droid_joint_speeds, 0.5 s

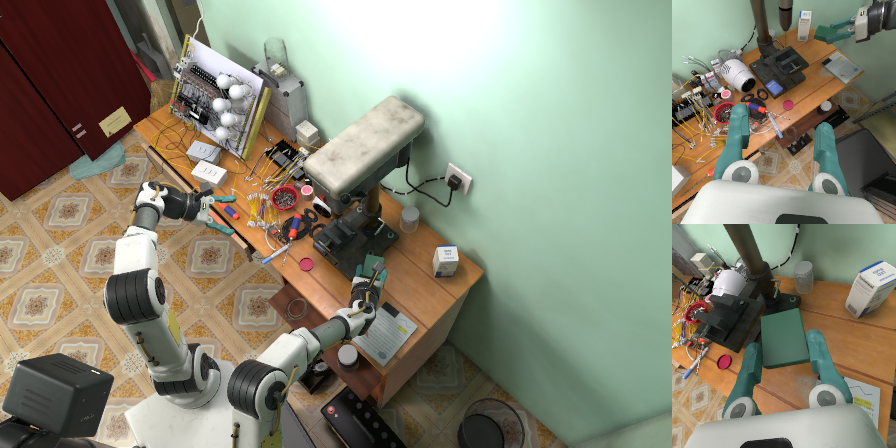R joints -60 46 -39 94 -55 -29 -110, 568 161 864, 62 57 -53, 67 -74 0, 48. L joints 60 6 -8 112 -124 -76 -131, 334 444 999, 72 -34 -61, -56 -80 -22, 72. Torso joints 517. Camera 215 -272 2056, 26 44 -86, 82 -56 -4

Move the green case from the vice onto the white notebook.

[-0.16, 0.13, -0.23, 0.60, 0.73, -0.41, -0.52, 0.46, 0.00, 0.00, 0.00, 0.00, 0.00, 0.00, 0.00, 0.00, 0.000]
